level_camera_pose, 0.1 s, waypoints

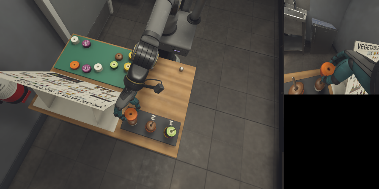R -35 512 112, 20 92 -34, -86 0 -51, 41, tips 12 10 104, 18 64 105, 3 64 105. Base. Camera 690, 1 94 34, 100 -1 0
R491628278520592466414500449041t500500500i500500500m500500500 B500500500

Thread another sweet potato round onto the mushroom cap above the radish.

R491650278520592466414500449027t502514499i499491498m500495499
